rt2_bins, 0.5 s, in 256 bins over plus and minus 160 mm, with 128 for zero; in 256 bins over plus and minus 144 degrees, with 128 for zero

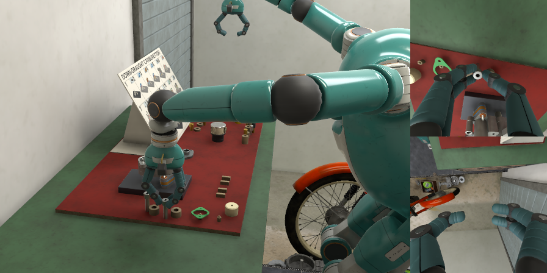R 540 -526 297, 1 0 -100, 100 1 1, 42, tips 0 -30 129, 12 29 130, -12 29 130. L 562 386 65, 1 0 -100, 99 15 1, 8, tips 0 14 146, 12 -11 147, -12 -11 147. Base. Camera 303 1259 610, 17 -91 -39, -98 -19 2

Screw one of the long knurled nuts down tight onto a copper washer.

0 128 128 128 128 128 128 170 128 128 128 128 128 128 128 128 128 128 128 128 128 128 128 255 128 125 127 128 130 127 128 127 127 128 128 128
